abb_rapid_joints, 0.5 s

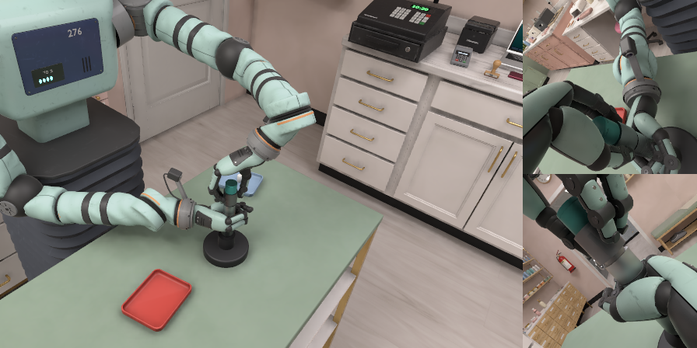R joints 22 -6 -22 82 -163 12 -111, 547 86 103, 34 94 0, 94 -34 -1, 0, tips 19 52 93, 17 35 59, 4 33 58. L joints 82 25 -57 48 147 -112 -48, 532 34 163, 0 0 -100, 55 83 0, 24, tips 13 -18 105, 20 -55 106, 6 -54 106. Torso joints 311. Base. Camera 887 -429 664, -42 68 -61, 80 59 10
T_ROB_R: MoveAbsJ [21.5,-6.4,-22.3,82.0,-162.7,11.9,-111.1], vmax, fine, tool0;
T_ROB_R: g_MoveTo 0.0;
T_ROB_R: Set_thumb [19.0,52.1,92.8];
T_ROB_R: Set_index [16.9,35.2,59.4];
T_ROB_R: Set_middle [4.0,33.4,58.4];
T_ROB_L: MoveAbsJ [82.2,24.6,-57.0,48.1,147.3,-111.7,-48.1], vmax, fine, tool0;
T_ROB_L: g_MoveTo 24.2;
T_ROB_L: Set_thumb [12.6,-17.9,104.8];
T_ROB_L: Set_index [19.9,-54.9,105.5];
T_ROB_L: Set_middle [5.6,-54.5,105.6];
Set_torso [310.5];
Set_base [0.0,0.0,0.0];

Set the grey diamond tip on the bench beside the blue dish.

T_ROB_R: MoveAbsJ [21.6,-6.1,-22.4,82.1,-162.8,12.1,-111.2], vmax, fine, tool0;
T_ROB_R: Set_thumb [20.1,61.1,86.3];
T_ROB_R: Set_index [16.6,35.3,49.8];
T_ROB_R: Set_middle [4.2,36.7,53.9];
T_ROB_L: MoveAbsJ [77.7,33.2,-57.3,65.6,134.3,-90.7,-32.1], vmax, fine, tool0;
T_ROB_L: g_MoveTo 6.2;
T_ROB_L: Set_thumb [13.5,-32.9,101.3];
T_ROB_L: Set_index [19.2,-48.7,103.5];
T_ROB_L: Set_middle [4.6,-48.9,102.9];
